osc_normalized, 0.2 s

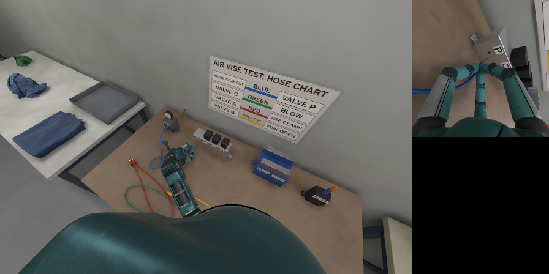R 427 335 55, 87 -5 -49, 20 -88 44, 5, tips 0 -12 153, 7 4 151, -11 6 153. Base. Camera 94 37 747, 52 30 -80, 51 -86 0

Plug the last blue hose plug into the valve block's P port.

[0.019, -0.014, -0.003, -0.002, 0.021, 0.104, 1.00, 0.000, 0.000, 0.000, 0.000, 0.000, 0.000, 0.000, 0.000, 0.000, 0.000, 0.000, 0.000]
